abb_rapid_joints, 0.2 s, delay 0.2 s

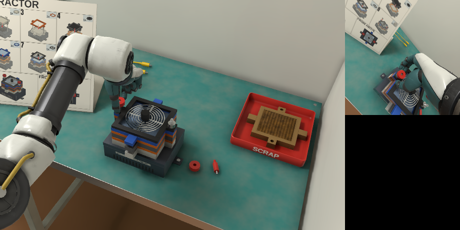R joints 2 42 106 48 -67 -9, 451 -384 142, -1 -1 -100, 95 32 -1, 35, tips 15 22 124, 24 71 125, 7 72 125, -10 41 63, -22 40 57. Torso joints 451. Base. Camera -126 -735 733, 68 25 -69, 39 -92 6
MoveAbsJ [1.8,41.5,105.7,47.8,-67.4,-8.7], vmax, fine, tool0;
g_MoveTo 35.0;
Set_thumb [15.2,21.6,124.3];
Set_index [24.2,71.4,125.1];
Set_middle [6.5,71.7,125.2];
Set_ring [-9.9,40.7,62.9];
Set_little [-22.0,39.9,57.3];
Set_torso [450.8];
Set_base [0.0,0.0,0.0];

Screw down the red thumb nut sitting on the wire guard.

MoveAbsJ [18.1,40.7,87.0,73.2,-89.4,-62.3], vmax, fine, tool0;
g_MoveTo 25.3;
Set_thumb [15.2,26.5,124.3];
Set_index [23.2,67.4,125.1];
Set_middle [6.5,66.7,125.2];
Set_ring [-9.9,39.8,66.3];
Set_little [-20.9,38.8,59.7];
Set_base [-0.1,0.1,0.0];
